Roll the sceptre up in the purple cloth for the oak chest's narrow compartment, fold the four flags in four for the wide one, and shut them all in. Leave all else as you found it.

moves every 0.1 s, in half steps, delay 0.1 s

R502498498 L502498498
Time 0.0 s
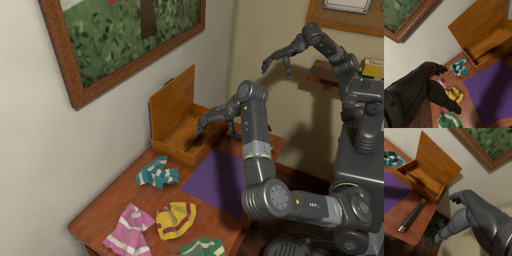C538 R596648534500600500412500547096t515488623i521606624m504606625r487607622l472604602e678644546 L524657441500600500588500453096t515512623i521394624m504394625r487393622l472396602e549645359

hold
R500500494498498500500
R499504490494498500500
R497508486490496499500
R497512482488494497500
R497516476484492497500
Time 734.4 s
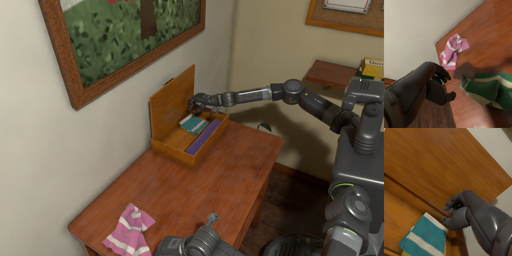C538 R503714560455586523423449538015t515532624i521562625m504561625r488562621l473564609e622673538 L488719359500600500588500453033t515478625i521429625m504429625r487429622l472427609e576681307

R522468473493494488500
R517474477495496490500
R515480485495498492500e502476496
R509488491e498486496
Re498492496
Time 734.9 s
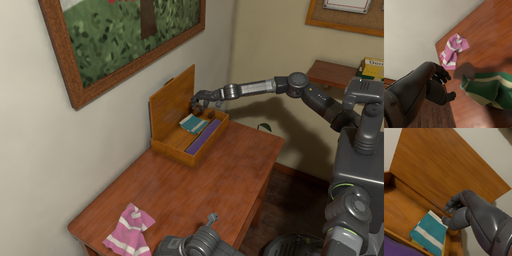C538 R507708554463591517417459538015t515532624i521562625m504561625r488562621l473564609e624664538 L488719359500600500588500453033t515478625i521429625m504429625r487429622l472427609e575681307

hold
hold
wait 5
R511496485500494496500t500494500i500506500m500506500r500506500l500506500
R520496463498490492500t500491500i500509500m500510500r500509500l500509500
R532496440497484488500
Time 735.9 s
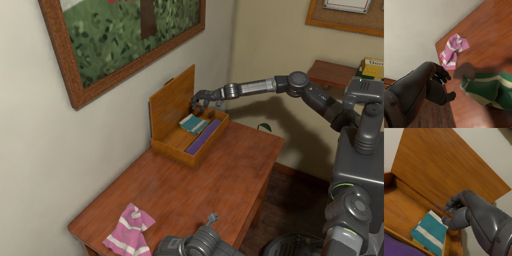C538 R508708553464592516416460537016t515531624i521563625m504562625r488563621l473565609e625663538 L488719359500600500588500453033t515478625i521429625m504429625r487429622l472427609e575681307

R539496422495480486500t500495500m500505500
R543498416495478484500
R541498414495476484500l500501500e516478503
R538500410495476484500e508480498
R534502410495478484500e502482492
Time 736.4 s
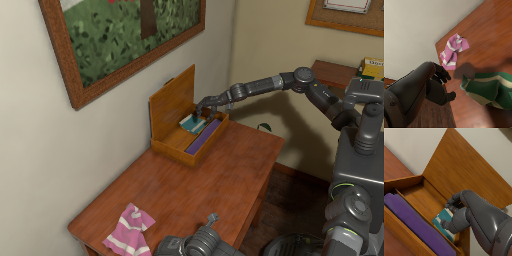C538 R517708533473596507406472522033t515523624i521571625m504571625r488571621l472573609e630658540 L488719359500600500588500453033t515478625i521429625m504429625r487429622l472427609e575681307

R530508408497478488500
R524512405498478492500
R518514407500478494500
R516514407500478494500e477492481
R516514409500478494500
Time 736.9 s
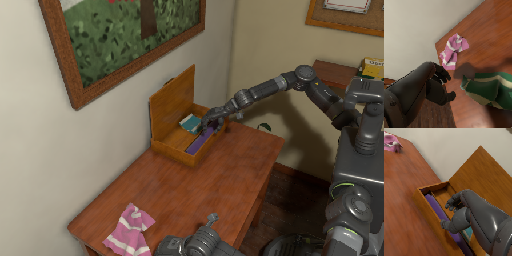C538 R524711508482598502402482503033t515523624i521571625m504571625r488571621l472573609e629655538 L488719359500600500588500453033t515478625i521429625m504429625r487429622l472427609e575680307

R516514407500480494500
R516518405498478494500
R514514409498478494500e468498470
R514516407500478494500
R514514407500480496500
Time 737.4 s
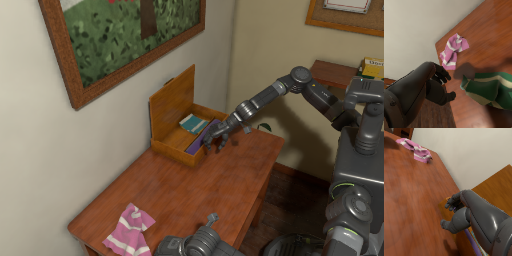C538 R528715483488599499402488483033t515523624i521571625m504571625r488571621l472573609e622654532 L488719359500600500588500453033t515478625i521429625m504429625r487429622l472427609e575680307

R516514405500480496500
R515514411500480494500
R513512427500482494500e468502464
R509508448500488498500
R508502472498494500500
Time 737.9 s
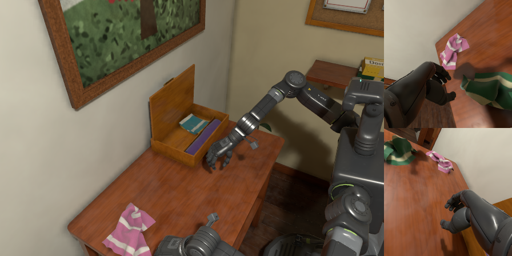C538 R531720459493600498406493466033t515523624i521571625m504571625r488571621l472573609e613655523 L488719359500600500588500453033t515478625i521429625m504429625r487429622l472427609e575681307

R505500490498498500500
hold
hold
R509498517500506500500 L508498504498502498500t500502500i500498500m500498500r500497500l500497500
R518498533500512500500 L513498509496504494500t500504500i500496500m500496500r500496500l500495500
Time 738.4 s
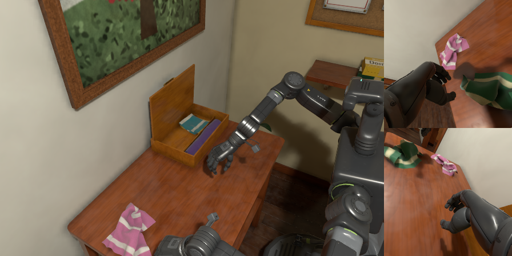C538 R532720455494600497407493463033t515523624i521571625m504571625r488571621l472573609e611655521 L488719359500600500588500453033t515478625i521429625m504429625r487429622l472427609e575680307

R527496554500520498500 L521498515495506492500
R532498566500526498500e536482530 L527498520493508490500
R534498572500528498500e540480531 L529500520491508489500
R534496572500528498500 L527500520491508489500
R536498572502528498500 L527502520493508488500
